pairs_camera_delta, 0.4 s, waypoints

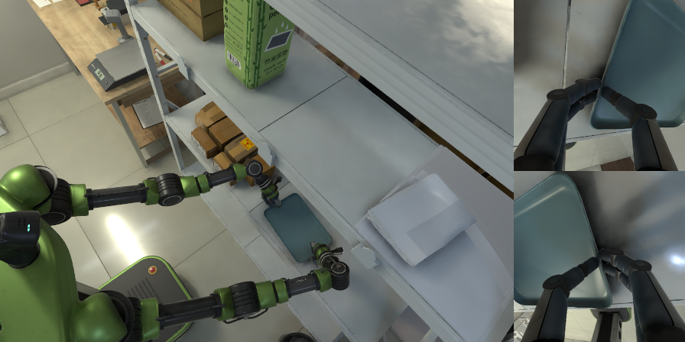R 245 354 1279, -8 23 97, 34 92 -20, 1, tips 0 -9 144, 12 7 147, -12 12 145. L 77 155 1379, 20 61 77, 71 45 -54, 1, tips 0 10 144, 12 -6 146, -12 -10 146. Camera 1288, 7 -49 -87

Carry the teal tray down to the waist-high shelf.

R: position x=+6 y=-7 z=-45 rotation rx=+3.3 ry=-0.5 rz=+1.6 grip=+36 thumb thumb_x=+0 thumb_y=-19 thumb_z=+1 index index_x=+0 index_y=+25 index_z=-2 middle middle_x=+0 middle_y=+24 middle_z=+1 | L: position x=+8 y=-24 z=-20 rotation rx=+6.4 ry=+4.8 rz=+3.6 grip=+39 thumb thumb_x=+0 thumb_y=+23 thumb_z=+1 index index_x=+0 index_y=-27 index_z=-1 middle middle_x=+0 middle_y=-26 middle_z=+0
